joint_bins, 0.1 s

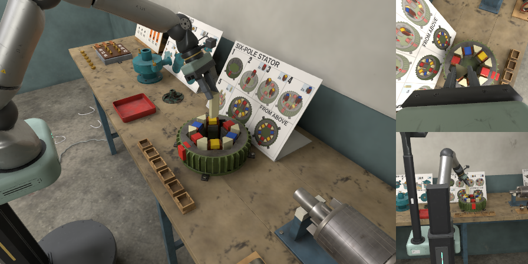R joints 13 31 2 87 -36 47 74, 642 -217 213, 22 -46 -86, -90 -44 1, 25. Torso joints 490. Camera 222 -854 656, 39 68 -62, 86 -52 -3

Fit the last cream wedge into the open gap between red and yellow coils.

128 134 128 121 128 127 125 1 128
